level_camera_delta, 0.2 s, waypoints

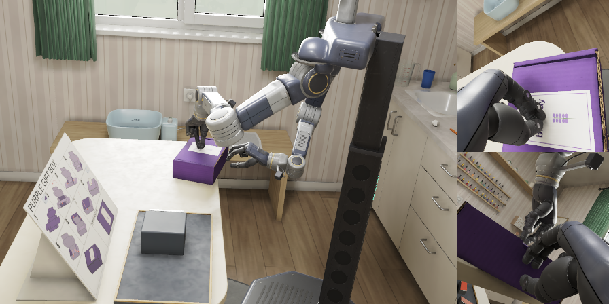R 75 864 1752, -82 53 20, -52 -85 13, 14, tips 15 32 124, 24 61 125, 7 62 125, -10 40 66, -22 39 59. L -42 820 1784, 5 99 -16, 31 -17 -93, 0, tips 14 -40 124, 23 -47 124, 6 -49 124, -10 -42 60, -22 -40 55. Base. Camera 1747, 3 43 90, 100 -7 0

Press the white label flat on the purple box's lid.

R492506502501500504500t500500500i500499500r500500499l500500500 L501497499499500500500t499497499i501499500m500501500r500500500l501500499 B500500500
